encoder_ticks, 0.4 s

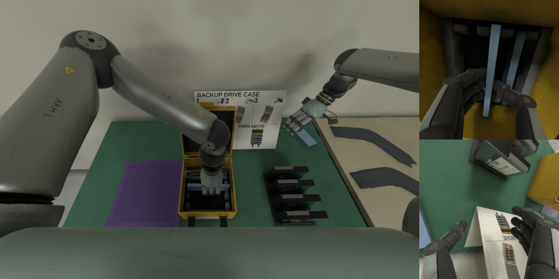R joints 105 43 -135 64 -68 51 -7, 555 -382 970, -22 39 -89, -39 80 45, 81, tips 0 -50 145, 23 49 146, 0 49 147, -23 49 147. L joints 100 3 -118 119 -61 0 24, 324 -4 899, -7 3 -100, 100 3 -7, 7, tips 0 13 144, 23 -11 145, 0 -12 146, -23 -12 146. Torso joints 788. Base. Head 0 55. Camera 128 -1 1504, 57 0 -82, 0 -100 0
3248,2541,513,2777,1273,2624,1963,81,0,-50,145,23,49,146,0,49,147,-23,49,147,3184,2077,704,3399,1355,2049,2326,7,0,13,144,23,-11,145,0,-12,146,-23,-12,146,788,0,0,2048,2048,2674

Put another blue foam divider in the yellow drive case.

3195,2575,562,2706,1272,2423,1913,82,0,-50,145,23,49,146,0,49,147,-23,49,147,3154,2100,678,3401,1389,1999,2296,0,0,4,140,23,-6,144,0,-6,144,-23,-6,144,786,0,0,2048,2048,2674
